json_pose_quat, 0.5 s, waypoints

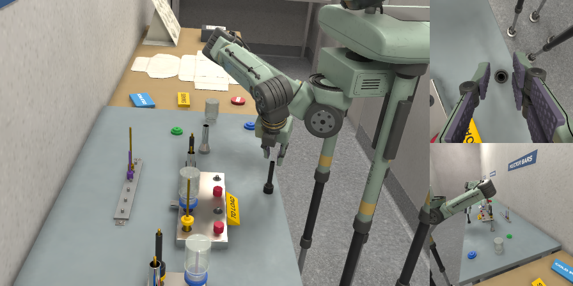R 424 116 122, -28 -38 -88, -81 59 0, 27. Base. Camera 883 1099 715, -25 -85 -47, -97 24 7
{"arm": {"position": [0.424, 0.116, 0.122], "rotation": [0.217, 0.439, -0.865, 0.112], "gripper": 0.027}, "base": [0.000, 0.000, 0.000]}

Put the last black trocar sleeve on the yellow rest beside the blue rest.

{"arm": {"position": [0.424, 0.116, 0.062], "rotation": [0.216, 0.439, -0.865, 0.111]}}
